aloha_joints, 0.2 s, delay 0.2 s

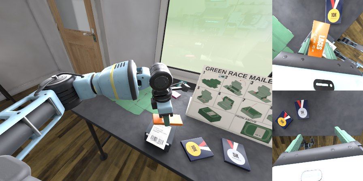R joints 58 83 -10 130 88 -97 41, 400 -405 211, 26 0 -97, -1 -100 0, 110. L joints 112 19 -80 92 85 -83 -3, 525 -4 140, 6 -25 -97, -97 -25 1, 48. Torso joints 385. Base. Head 18 38. Camera 204 26 520, 75 24 -62, 31 -95 0
[1.950, 0.323, -1.396, 1.602, 1.482, -1.448, -0.056, 0.44, 1.011, 1.456, -0.182, 2.266, 1.530, -1.701, 0.724, 1.00, 0.385, 0.000, 0.000, 0.000, 0.312, 0.664]

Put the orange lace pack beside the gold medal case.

[1.947, 0.021, -1.440, 1.414, 1.379, -1.417, 0.226, 0.35, 1.010, 1.456, -0.181, 2.266, 1.531, -1.699, 0.723, 1.00, 0.385, 0.000, 0.000, 0.000, 0.312, 0.664]
